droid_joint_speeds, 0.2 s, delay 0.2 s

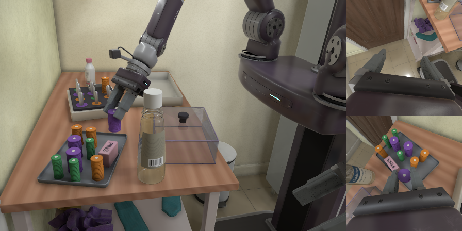R joints -7 29 33 95 127 23 28, 554 -60 107, 54 38 -75, 58 -82 0, 34. L joints 71 24 24 122 75 45 6, 294 402 130, 63 -27 -73, -50 -86 -11, 94. Torso joints 656. Camera 591 657 440, -25 -87 -43, -97 25 5

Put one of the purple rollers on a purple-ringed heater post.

[0.41, -0.02, -0.43, 0.23, -0.69, -0.05, 0.65, 0.69, 0.00, 0.00, 0.00, 0.00, 0.00, 0.00, 0.00, 0.00, 0.000]
